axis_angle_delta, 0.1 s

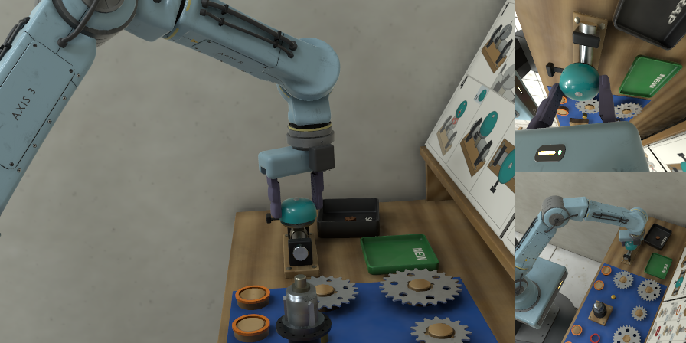R 492 391 84, -1 1 -100, 92 39 0, 56. Camera 440 -597 440, -3 96 -29, 100 0 -8

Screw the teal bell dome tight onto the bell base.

position: 0.1 -1.4 -0.1; rotation: -0.02 0.01 -1.00 29.1; gripper: 4.7
